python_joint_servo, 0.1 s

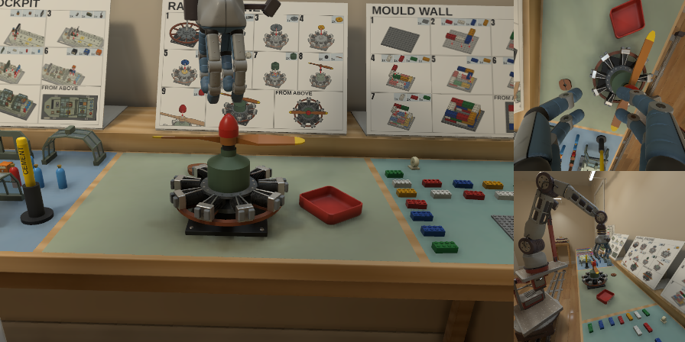R joints -30 24 103 0 53 141, 751 268 196, 0 0 -100, -37 -93 0, 49, tips 18 -32 147, 18 32 146, -18 32 147, -18 -32 147. Torso joints 393. Base. Camera 390 -319 355, 55 74 -40, 81 -59 2
arm.servo_j([-0.523, 0.423, 1.799, 0.004, 0.918, 2.467])
arm.gripper.move(0.049)
arm.move_thumb(0.018, -0.032, 0.147)
arm.move_index(0.018, 0.032, 0.146)
arm.move_middle(-0.018, 0.032, 0.147)
arm.move_ring(-0.018, -0.032, 0.147)
torso.move(0.393)
base.move(0.000, 0.000, 0.000)

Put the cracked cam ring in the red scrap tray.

arm.servo_j([-0.582, 0.516, 1.726, 0.006, 0.894, 2.256])
arm.move_thumb(0.018, -0.033, 0.147)
arm.move_middle(-0.018, 0.033, 0.147)
arm.move_ring(-0.018, -0.033, 0.147)
